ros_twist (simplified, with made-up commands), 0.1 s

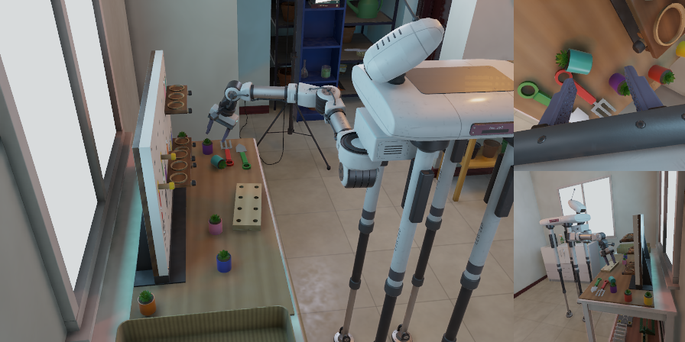R 683 -503 173, 35 -14 -93, 86 -36 37, 62. Base. Camera 678 1201 1116, -8 -83 -55, -100 9 0

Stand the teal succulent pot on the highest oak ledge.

twist: {linear: {x: -0.006, y: 0.010, z: -0.020}, angular: {x: -0.16, y: 0.34, z: 0.58}}
gripper: {position: 0.062}
cmd_vel: {linear: {x: 0.000, y: 0.000}, angular: {z: 0.00}}
